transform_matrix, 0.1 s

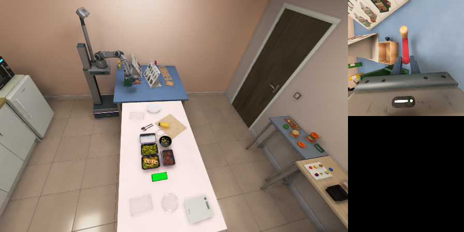R 539 -354 91, 32 54 -78, 11 -83 -54, 20. Base. Camera 452 -2323 1430, 27 64 -72, 96 -25 13
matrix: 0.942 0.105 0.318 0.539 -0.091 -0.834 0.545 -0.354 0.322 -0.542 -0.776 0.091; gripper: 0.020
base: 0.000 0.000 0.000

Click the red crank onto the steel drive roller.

matrix: 0.954 -0.040 0.297 0.526 -0.212 -0.790 0.575 -0.357 0.212 -0.611 -0.763 0.096; gripper: 0.000
